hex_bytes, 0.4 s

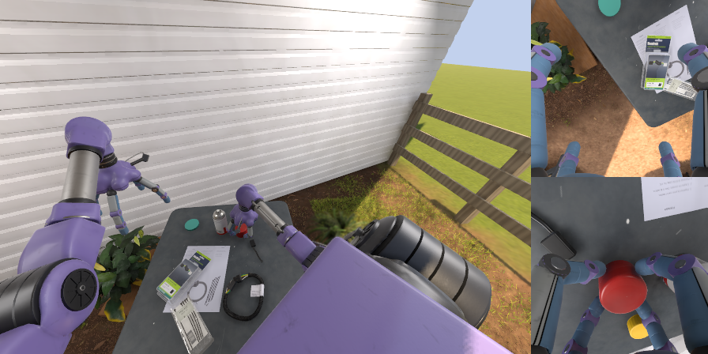R -126 793 588, -17 98 4, -56 -13 82, 65, tips 0 -39 178, 43 0 179, 0 45 179, -41 0 179. L -477 467 449, 0 100 0, 96 0 29, 195, tips 0 110 179, 110 0 179, 0 -110 179, -110 0 179. Camera 824, 0 60 80, 100 0 0

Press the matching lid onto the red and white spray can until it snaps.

84E849632800800800C508008787DA7448017C18007547CC8717FF7BF800800800800800800000800800800800800800800800800800800800
